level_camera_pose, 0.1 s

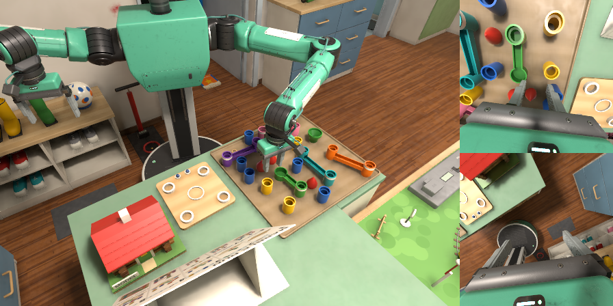R -513 491 641, 0 100 0, -97 0 -23, 110. L 137 698 628, 0 100 0, -89 0 -46, 43. Base. Camera 1561, -1 71 70, 100 1 0
R372623410500600500403500477110 L534675407500600500411500454043 B500500500

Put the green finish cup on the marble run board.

L546675405500600500416500446043
